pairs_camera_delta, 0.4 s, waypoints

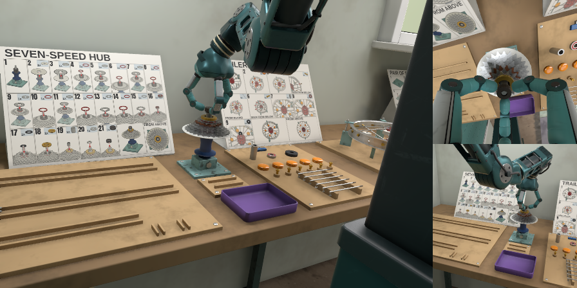R -17 -81 923, -10 95 31, 97 17 -19, 28, tips 0 -23 135, 19 11 136, -19 11 136. Base. Camera 367, 11 -94 -32

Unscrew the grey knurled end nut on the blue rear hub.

position x=-1 y=+0 z=-1 rotation rx=-4.6 ry=+44.4 rz=+14.7 grip=-6 thumb thumb_x=+0 thumb_y=+2 thumb_z=+1 index index_x=-3 index_y=-1 index_z=+0 middle middle_x=+3 middle_y=-1 middle_z=+0 | base forward=+0 left=+0 turn_left=+0.0
